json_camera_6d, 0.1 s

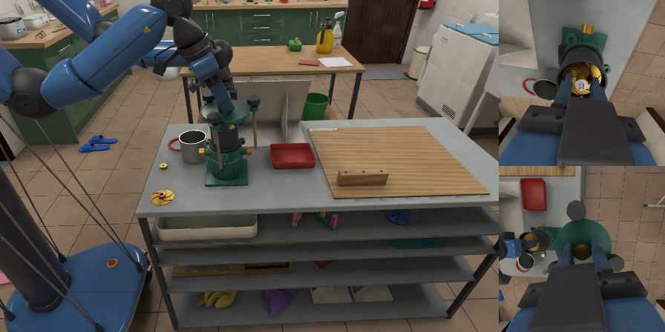R -55 -146 696, 39 68 62, 24 58 -78, 36. L -83 -138 989, 1 81 59, 1 59 -81, 35. Base. Camera 682, -1 -80 -59
{"right": {"position": [-0.055, -0.146, 0.696], "rotation": [0.889, -0.454, -0.060, 0.243, 0.578, -0.779], "gripper": 0.036}, "left": {"position": [-0.083, -0.138, 0.989], "rotation": [1.000, -0.010, 0.002, 0.008, 0.590, -0.807], "gripper": 0.035}, "base": [0.000, 0.000, 0.000]}

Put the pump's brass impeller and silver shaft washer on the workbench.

{"right": {"position": [-0.056, -0.147, 0.694], "rotation": [0.888, -0.455, -0.061, 0.243, 0.578, -0.779], "gripper": 0.000}, "left": {"position": [-0.084, -0.139, 0.989], "rotation": [1.000, -0.010, 0.002, 0.008, 0.590, -0.807], "gripper": 0.000}, "base": [0.000, 0.000, 0.000]}
